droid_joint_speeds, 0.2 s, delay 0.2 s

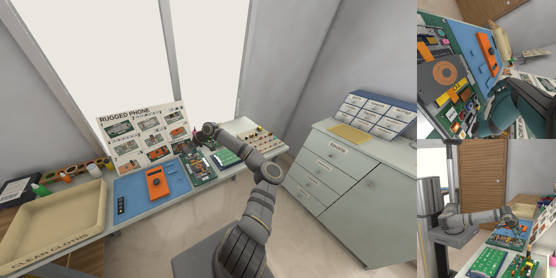R joints 66 85 101 89 -58 69 -77, 546 -27 886, 38 0 -93, -1 100 0, 23, tips 14 15 90, 14 64 91, 5 37 62. Torso joints 456. Base. Camera 16 119 1439, 69 -35 -63, -46 -89 0

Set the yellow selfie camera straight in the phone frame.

[0.41, 0.22, -0.01, 0.59, -0.29, -0.59, -0.23, 0.92, 0.005, 0.030, 0.000, 0.005, -0.030, 0.000, 0.000, 0.000, 0.000, 0.000, 0.000, 0.000, 0.00]
